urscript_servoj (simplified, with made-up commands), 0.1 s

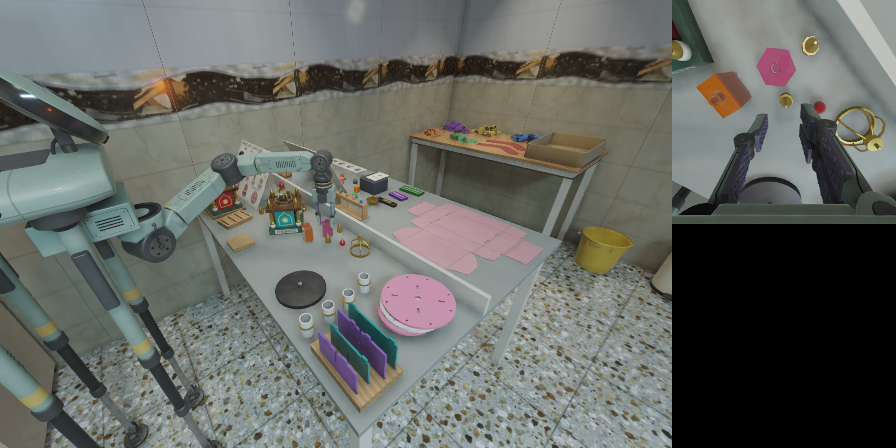R joints -26 111 93 75 69 93 -92, 804 -131 105, -1 0 -100, 69 -72 0, 39. Torso joints 574. Base. Camera 265 -942 663, 51 70 -51, 79 -61 -4
servoj([-0.4580, 1.9345, 1.6154, 1.3074, 1.2021, 1.6250, -1.6121])
rq_move(173)
set_torso([0.574])
set_base([0.000, 0.000, 0.0000])

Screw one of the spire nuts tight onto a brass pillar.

servoj([-0.4574, 1.9085, 1.6369, 1.3199, 1.2246, 1.5895, -1.6254])
set_base([0.000, 0.000, -0.0003])
